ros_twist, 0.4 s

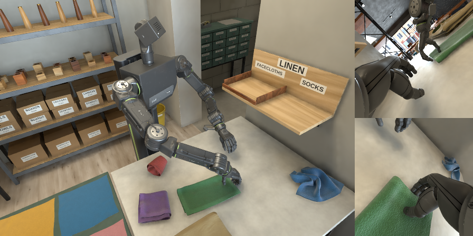R 622 -77 15, -6 -10 -99, 44 89 -12, 39, tips 12 13 104, 18 65 105, 3 65 105, -11 66 102, -24 68 92. L 523 71 59, 42 -22 -88, -78 41 -47, 40, tips 12 -13 105, 18 -65 105, 3 -66 105, -11 -66 102, -23 -68 92. Base. Camera 921 -705 907, -57 58 -58, 75 66 -8

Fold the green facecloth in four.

right_twist: {linear: {x: -0.001, y: -0.006, z: -0.001}, angular: {x: 0.03, y: -0.02, z: 0.00}}
right_gripper: {position: 0.023}
right_thumb: {thumb_x: 0.002, thumb_y: 0.029, thumb_z: -0.005}
right_index: {index_x: 0.000, index_y: -0.017, index_z: -0.003}
right_middle: {middle_x: 0.000, middle_y: -0.006, middle_z: -0.001}
right_ring: {ring_x: 0.000, ring_y: -0.016, ring_z: 0.000}
right_little: {little_x: 0.000, little_y: -0.018, little_z: 0.000}
left_twist: {linear: {x: 0.000, y: 0.000, z: 0.000}, angular: {x: 0.00, y: 0.00, z: 0.00}}
left_gripper: {position: 0.040}
left_thumb: {thumb_x: 0.000, thumb_y: 0.000, thumb_z: 0.000}
left_index: {index_x: 0.000, index_y: 0.000, index_z: 0.000}
left_middle: {middle_x: 0.000, middle_y: 0.000, middle_z: 0.000}
left_ring: {ring_x: 0.000, ring_y: 0.000, ring_z: 0.000}
left_little: {little_x: 0.000, little_y: 0.000, little_z: 0.000}
cmd_vel: {linear: {x: 0.000, y: 0.000}, angular: {z: 0.000}}
